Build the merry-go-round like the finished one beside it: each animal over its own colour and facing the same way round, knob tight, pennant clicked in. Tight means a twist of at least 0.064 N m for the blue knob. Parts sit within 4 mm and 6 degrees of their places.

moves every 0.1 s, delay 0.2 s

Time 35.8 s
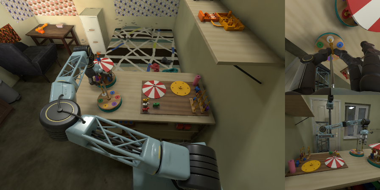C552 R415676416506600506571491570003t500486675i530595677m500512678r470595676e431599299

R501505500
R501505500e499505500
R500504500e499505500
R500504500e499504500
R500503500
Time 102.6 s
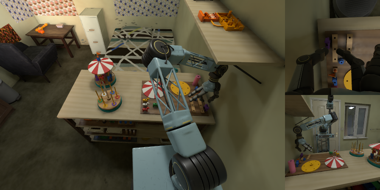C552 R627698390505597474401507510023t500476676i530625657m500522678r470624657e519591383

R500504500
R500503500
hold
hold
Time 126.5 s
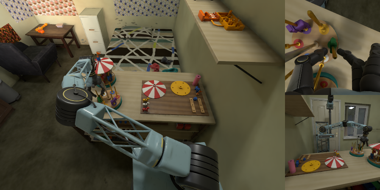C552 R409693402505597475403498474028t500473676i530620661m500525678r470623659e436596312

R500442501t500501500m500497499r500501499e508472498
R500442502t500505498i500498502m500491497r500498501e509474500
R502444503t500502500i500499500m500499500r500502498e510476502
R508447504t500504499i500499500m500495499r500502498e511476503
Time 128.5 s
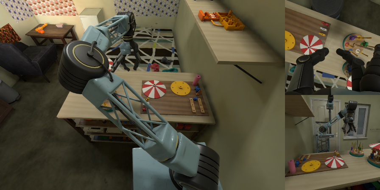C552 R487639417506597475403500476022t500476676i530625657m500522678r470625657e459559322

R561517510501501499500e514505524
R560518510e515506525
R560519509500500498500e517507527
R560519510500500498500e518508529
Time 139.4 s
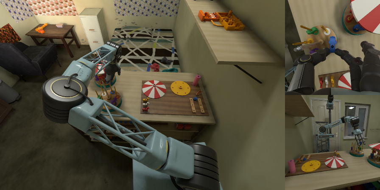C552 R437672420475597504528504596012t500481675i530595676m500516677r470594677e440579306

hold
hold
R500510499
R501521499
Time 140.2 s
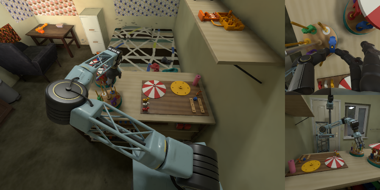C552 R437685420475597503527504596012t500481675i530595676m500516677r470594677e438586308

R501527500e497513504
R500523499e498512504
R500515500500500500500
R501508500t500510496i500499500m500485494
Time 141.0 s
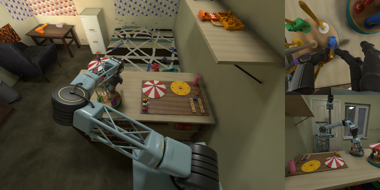C552 R437699420474596504527504596014t500480675i530595676m500518678r470594677e437593310

Rt500499500m500500499
Rt500497500m500502500
Rt500494500i500509495m500506500r500510495
Rt500494500i500517491m500506500r500519490
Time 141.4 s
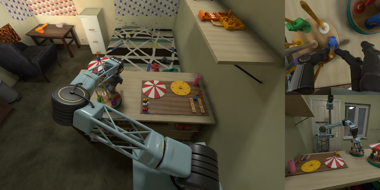C552 R437699420474596504526504596017t500478675i530596676m500519678r470594677e437593310

Rt500497500i500520487m500504500r500523486
R500494500i500518487r500518487
R500484500i500511491r500511491
R501470500i500511491r500509492e503484495
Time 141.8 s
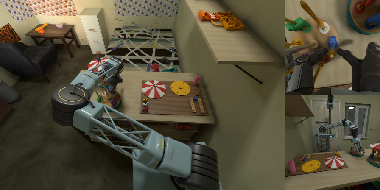C552 R437698420474596504526504596027t500473675i530613666m500524678r470616664e437592310

R501456500i500509492e504479492
R501450500500501500500t500502500i500505496m500498500r500504496e505476491
R501450499t500503500i500501499m500495499r500502498e506475491
R504455497499506500500t500500501i500501499m500500501r500503497e506476489
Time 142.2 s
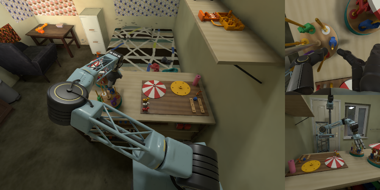C552 R437682420474596504527503596027t500474675i530623658m500524678r470621660e438584307

R510460494499514501500t500501500m500498500e503480483
R518469488500523501500t500507498i500498502m500490497r500502499e499485476
R524480483500531501500t500501500i500501499m500499500r500503497e496489469
R528491480499537501500m500502501r500504496e493496466
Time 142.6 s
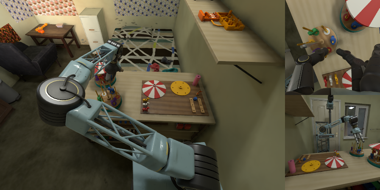C552 R441665417474596509545504589020t500476675i530624658m500520677r470621661e439575299

R530500480499539502500i500501499e490504466
R529507480500540502500i500502498m500503501e488511467
R528510481500541501500e487517468
R528512481500541501500e486522469
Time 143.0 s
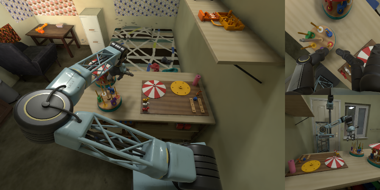C552 R454663409480596522586507551021t500476676i530623659m500521678r470624657e436575285

R527515482501540500500e486526471
R526516482501540500500e487529474
R525516483501539500500e488531478
R525516484501538500500e489533481
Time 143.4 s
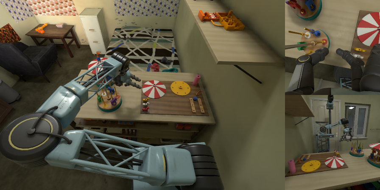C552 R466669402494595531599508493022t500476676i530623659m500522678r470625657e431585273

R524517484501538500500e490534485
R524518484501539500500e491535488
R524517485501539500500e492536493
R525517485501538499500e493535496
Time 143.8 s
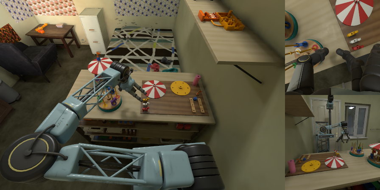C552 R477676395512594531580510440022t500476676i530623659m500522678r470625657e427599267

R524517485501538499500e495531501
R524518485501538499500e496530505
R526520485501535499500e497531509
R527523485500531499500e498526512
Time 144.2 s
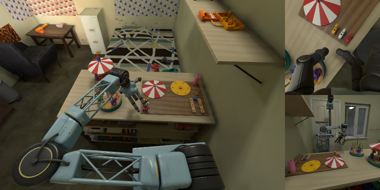C552 R487683388528594522535511407022t500476676i530623659m500522678r470625657e424613266

R527527484500522500500e499522510
R524529485500512500500e498519507
R518527489500505500500
R510524494
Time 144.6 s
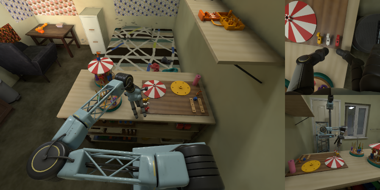C552 R499694381534593512502512401022t500476676i530623659m500522678r470625657e424622270

R504516497
R502510498e499508499
R500505500
R500503501
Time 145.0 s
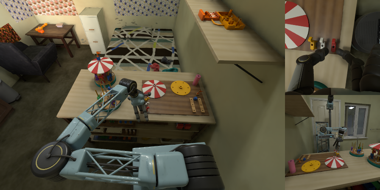C552 R502701379534593511501512401022t500476676i530623659m500522678r470625657e424626270

hold
hold
R500501499
R500508499
R501515499
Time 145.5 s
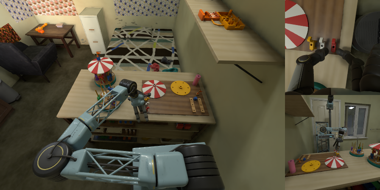C552 R502702380534593511501512401022t500476676i530623659m500522678r470625657e424626270

R501519500e500512500
R500519500t500501500i500502498m500498500e501515501
R501516500t500505500m500495500e500509500
R500510500500500500500m500495500e500504500
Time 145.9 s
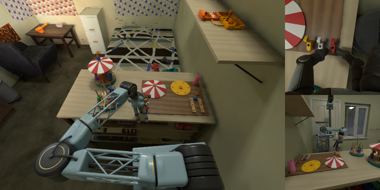C552 R502709379534593511501512401022t500476676i530623659m500522678r470625657e424632271

R500504500t500505500m500494500
Rt500502499m500496498
Rt500506497i500500499m500488495r500495504
R501499500t500512495i500496503m500481491r500493506
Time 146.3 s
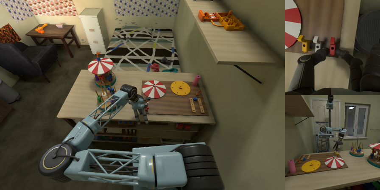C552 R502713379534593511501512401015t500479676i530622660m500518679r470625657e424633271

R501491500t500514495i500493506m500479491r500492506
R500480500500499500500t500513495i500494505m500479491r500492506e499490497
R497468501499494500500i500495503r500492506
R494459503499486500500i500496503r500492505
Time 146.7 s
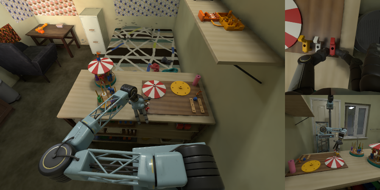C552 R502711379534593511501512401012t500481675i530614666m500517678r470617663e424631270

R488455505499475500500i500498502r500492505e500471485
R483455507499466499500r500492505
R476459510499461499500r500492505
R472463513499460499500i500498501r500492504e504463485
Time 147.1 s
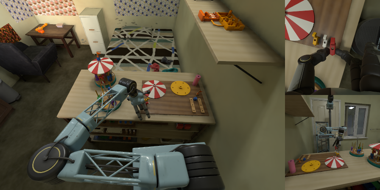C552 R498694381530594519528510405012t500481675i530608670m500517678r470608669e424618265

R468467516499459499500i500496502r500492504e505466490
R464471517499458498500i500496503r500493504e506466494
R463475518499458498500i500495502e507465500
R462478518500459499500e508466505
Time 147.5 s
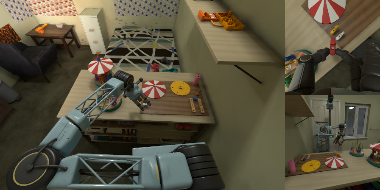C552 R485678387516594531578507437012t500481675i530605672m500517678r470598674e426601261

R462480519500460499500i500500499e508468509
R462481519500461499500i500496502e508472514
R463484519500466499500i500494503e508476516
R462487519500472500500e506482516
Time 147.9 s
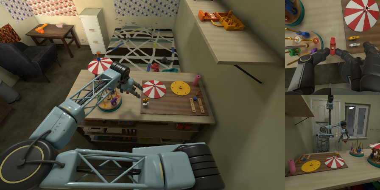C552 R468669395498594534600504493012t500481675i530602673m500517678r470595677e429589265

R463493518501482500500e503493513
R466501516501491500500e499504510
R476512511e497510507
R487519506500500501500e497511506
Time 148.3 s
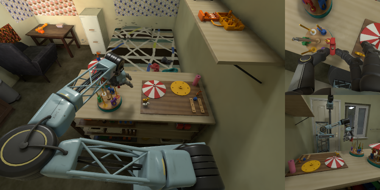C552 R451664403488594532596503528012t500481675i530596676m500517678r470595677e430585270

R496517502e497510503
R499511500
R501506500
R501503500
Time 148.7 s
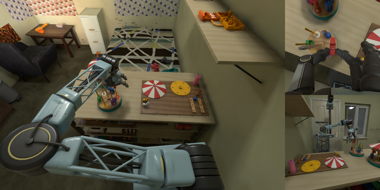C552 R446671405487594532596503529012t500481675i530596676m500517678r470595677e429589272

hold
hold
hold
hold
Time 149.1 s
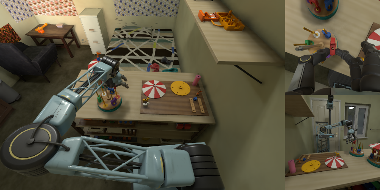C552 R446672405487594532596504529012t500481675i530596676m500517678r470595677e429589272

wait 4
R500501500503501500500
R499504499510504499500
R498506498512505498500
R499505498508503499500
R501506501
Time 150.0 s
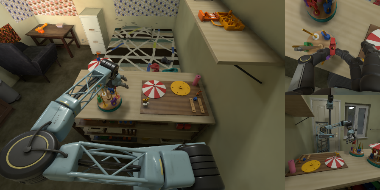C552 R446673405490590542597500525012t500481675i530596676m500517678r470595677e428594265

R501506501e498507499
R500504499
R500502499
hold
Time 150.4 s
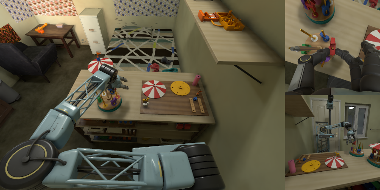C552 R446676405490589544597499524012t500481675i530596676m500517678r470595677e427597263

hold
hold
R500510500
R500520500
R500527500500501499500e497517503
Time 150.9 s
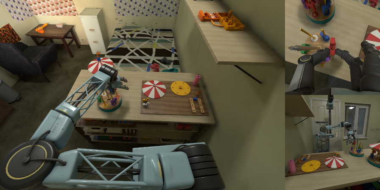C552 R446676405490589544597499524012t500481675i530596676m500517678r470595677e427598263

R500528500e496520501
R500527500e497517503
R500522500e498513503
R501514500e499508502
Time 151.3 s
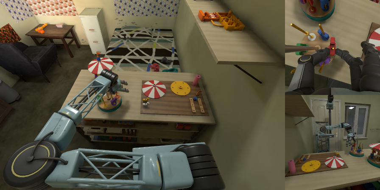C552 R446688405491589544597498523012t500481675i530596676m500517678r470595677e426605264

R500508500t500509497i500499500m500484494e499506500
Rt500503499m500494498
R501501500500499500500t500499500i500501500m500501500
R501500500i500501500
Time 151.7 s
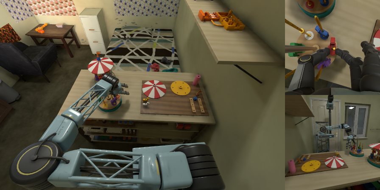C552 R446693405491589544597498523013t500481675i530595676m500517678r470595677e425607265

Rt500499500
Rt500499500m500500499
Rt500497500m500502500
Rt500494500i500509495m500506500r500510495
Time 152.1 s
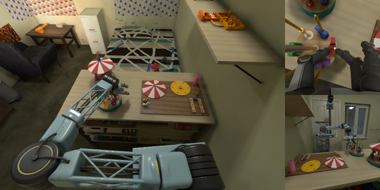C552 R446693405491589544597498524016t500479675i530596676m500519678r470595677e425607265

Rt500494500i500517490r500517491
Rt500496500i500520487r500518489
Ri500516489m500501500r500515490
Ri500512491r500512491
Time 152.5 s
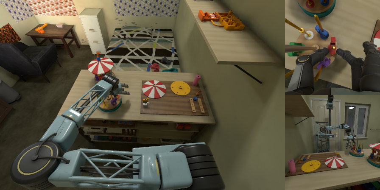C552 R446693405491589544597498524026t500474675i530607670m500524678r470607671e425607265

R500498500i500508494r500510492
R500490500i500506496r500507494
R500479500e502488497
R501465499i500501499e503482495
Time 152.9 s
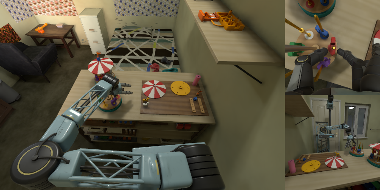C552 R446692405491589544597498524028t500473675i530622659m500525678r470621660e425606265

R501455499m500499500r500501499e505475495
R505454499499498499500e506472498
R512462498498495498500t500503499i500501499m500494498r500499501e507473503
R522475496497489497500t500500501i500503497m500499500r500500499e507475510
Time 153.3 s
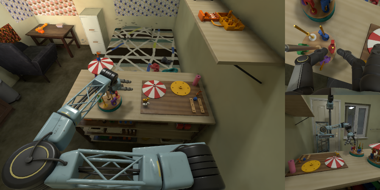C552 R446677405491589544597498524028t500473675i530622660m500524678r470624657e427597263

R532488493495484495500e506478516
R540501492494478492500t500504499i500502498m500494498r500498501e506481523
R544511492494474489500t500501500i500504497m500500501r500502499e505487527
R545518491495472488500t500502499m500498499r500501500e504494527
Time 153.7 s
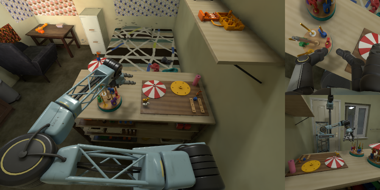C552 R456668402489592538590494542025t500474676i530621660m500522678r470623657e430587269

R545521490496470487500t500506498i500501499m500492497r500496503e502501525
R545523490497470486500t500500501i500502498m500502501r500499500e500507521
R543524490499471486500r500501499e498510516
R540524490501471486500e497513511
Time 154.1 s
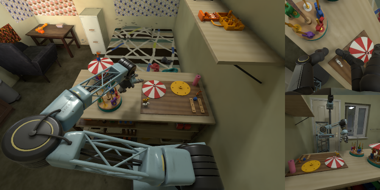C552 R476676398492596527562484577015t500478674i530623658m500516675r470622659e431586279

R539525490502472487500e496516510
R537526491503474488500e496520510
R534528492503480491500e496520511
R531530492502487494500e497522515
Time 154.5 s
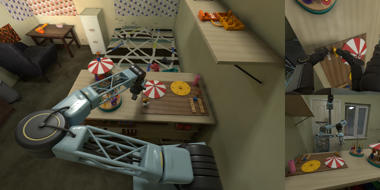C552 R493686394498596527521474594022t500476676i530625657m500522678r470625657e429593284

R523529494501494497500e498521515
R514526497e499518513
R507519498
R502511499
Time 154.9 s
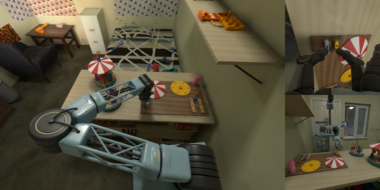C552 R504699392500595530503470595023t500475676i530625657m500522678r470625657e428602291

R500505500
R500502500
R501501500
hold
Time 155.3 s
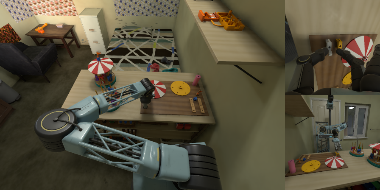C552 R505703391501595530503470595023t500475676i530625657m500522678r470624657e428603291

hold
hold
R500508499
R501516499500499500500
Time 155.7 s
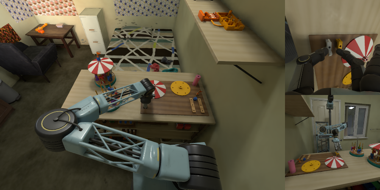C552 R506703391501595530503470595023t500475676i530625657m500522678r470624657e428603292

R501520499e499516505
R500518499500499500500t500503500m500498500e498516502
R500514499t500506500m500495500e499512502
R500509500m500495500e499507501
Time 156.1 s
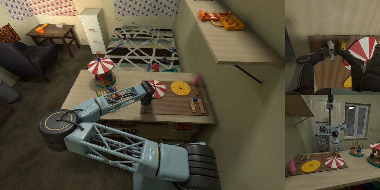C552 R506711391500596530502470596022t500476676i530625657m500522678r470624657e428609293

R500504500t500506500m500495500
R500502500t500503499i500499501m500495498
Rt500507497i500494505m500486494r500494505
R500499500t500512494i500493506m500478490r500493506
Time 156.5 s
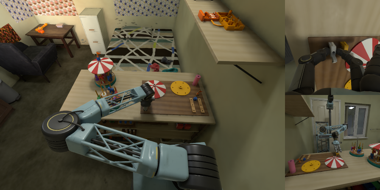C552 R506713391500596530502470595015t500481676i530625657m500519679r470624657e428611293

R500491500t500513494i500492506m500478490r500492506
R500481501t500514494i500492506m500479491r500492506
R496468504499504500500i500492506r500492506e502477493
R491460508499509500500i500492505r500492505
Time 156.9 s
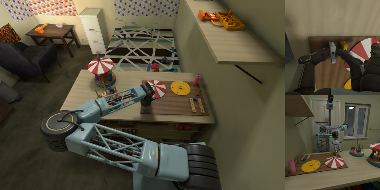C552 R506709391500595530502470595012t500481676i530616664m500517677r470616664e428607293

R485462513499515500500i500492505r500492505e506460488
R481469516499520500500i500492505r500492505e508462491
R478474519499522500500i500492505r500492505e504479492
R477479520499523500500i500492505r500492505e499499495
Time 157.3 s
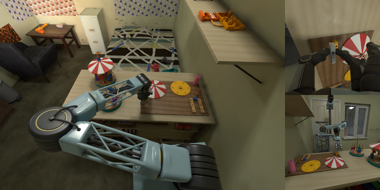C552 R500694396506596527522472594012t500481676i530606670m500517677r470606670e430593289

R477484519499524500500i500493504r500493504e497510498
R477486520499525501500e497515504
R475486521499525501500e498515509
R474488522499526501500e499515513
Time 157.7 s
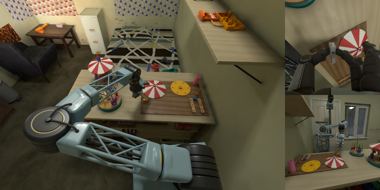C552 R490686404515596522553474581012t500481676i530598675m500517677r470598675e430595288

R472489522499528502500e500515516
R471488521499529502500e501515519
R469487520499529502500e503512522
R467488519499529502500e504509522
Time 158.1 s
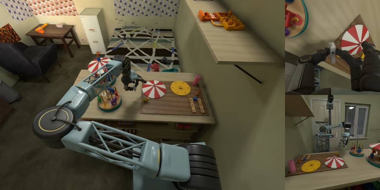C552 R478681413521597513581475553012t500481676i530597676m500517677r470597676e429601294

R465487517500530503500e505507522
R463486514500531503500e505506519
R461486510500532503500e506503520
R459486507500533503500e506501518
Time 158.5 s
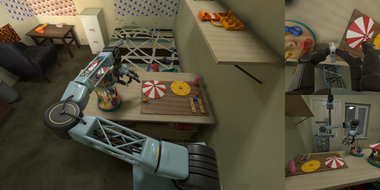C552 R463675419522597503597478513012t500481676i530597676m500517677r470597676e431605303

R459485504500533503500e506499515
R458485500501533503500e505497512
R456485496501533503500e504495508
R454486493501530503500e503493506
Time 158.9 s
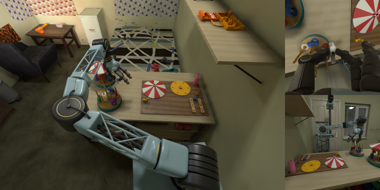C552 R446669421519598494591480465012t500481676i530597676m500517677r470597676e433606310

R451487492500524503500e503493504
R451492492500516503500e502495502
R454499492500508502500e500502501
R463508493
